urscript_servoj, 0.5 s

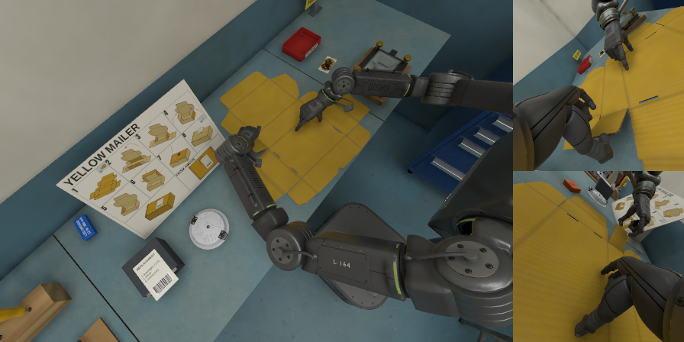R joints 42 25 -54 77 68 -58 -38, 537 -54 10, 1 0 -100, 34 94 0, 63, tips 12 -12 102, 12 90 103, 5 37 63, -8 34 55, -18 32 50. L joints 44 28 -38 62 83 -62 -61, 606 162 50, 7 -15 -99, -40 90 -17, 29, tips 12 -10 91, 13 -67 91, 5 -37 62, -8 -34 56, -17 -33 50. Torso joints 731. Base. Camera 288 425 800, 29 -24 -93, -69 -72 -3
servoj([0.7300, 0.4300, -0.9388, 1.3512, 1.1843, -1.0201, -0.6626]) # right
rq_move(57) # right
set_thumb([0.012, -0.012, 0.102]) # right
set_index([0.012, 0.090, 0.103]) # right
set_middle([0.005, 0.037, 0.063]) # right
set_ring([-0.008, 0.034, 0.055]) # right
set_little([-0.018, 0.032, 0.050]) # right
servoj([0.7696, 0.4886, -0.6711, 1.0901, 1.4535, -1.0900, -1.0572]) # left
rq_move(162) # left
set_thumb([0.012, -0.010, 0.091]) # left
set_index([0.013, -0.067, 0.091]) # left
set_middle([0.005, -0.037, 0.062]) # left
set_ring([-0.008, -0.034, 0.056]) # left
set_little([-0.017, -0.033, 0.050]) # left
set_torso([0.731])
set_base([0.000, 0.000, 0.0000])

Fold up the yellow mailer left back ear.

servoj([0.7244, 0.4195, -0.9444, 1.3259, 1.1838, -1.0105, -0.6759]) # right
rq_move(106) # right
set_thumb([0.014, -0.005, 0.104]) # right
set_index([0.013, 0.089, 0.104]) # right
set_middle([0.005, 0.036, 0.063]) # right
set_little([-0.017, 0.032, 0.050]) # right
servoj([0.7113, 0.4632, -0.5519, 0.9040, 1.6201, -1.0864, -1.3593]) # left
rq_move(172) # left
set_thumb([0.015, -0.012, 0.090]) # left
set_index([0.013, -0.068, 0.091]) # left
set_ring([-0.008, -0.035, 0.056]) # left
set_torso([0.730])
set_base([0.000, 0.000, -0.0013])
